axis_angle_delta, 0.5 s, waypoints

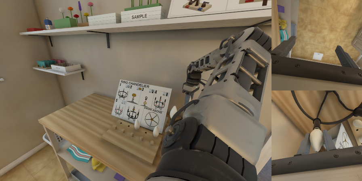R 70 -731 1057, 1 -2 -100, 37 93 -1, 33. L 398 67 1327, 0 0 -100, 0 100 0, 110. Base. Head -62 24. Camera 83 -81 1386, 43 -81 -41, -88 -47 0

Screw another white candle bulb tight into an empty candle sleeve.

right position: 0.0 0.0 -0.1; rotation: 0.00 0.00 -1.00 23.3; gripper: 3.0
left position: 0.0 0.0 0.0
base: 0.0 0.0 0.0
head: 0.3 0.1
